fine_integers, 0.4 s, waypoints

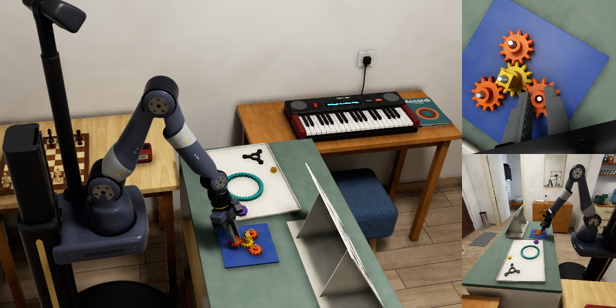R 453 -132 52, 28 -26 -92, -70 -72 0, 17. Base. Camera 140 -1382 1378, 18 77 -61, 98 -21 3
45346,-13168,5216,27322,-11073,5461,1651,0,0,0

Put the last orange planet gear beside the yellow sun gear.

45317,-13152,4215,27323,-11076,5472,0,1,20,4
